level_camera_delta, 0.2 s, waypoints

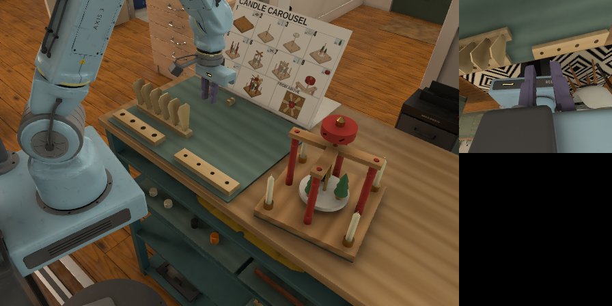R -53 540 856, -8 99 -11, 73 -2 -68, 19. Base. Camera 710, 1 65 76, 100 -1 0

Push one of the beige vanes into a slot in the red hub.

R460520530502509498500 B500500500
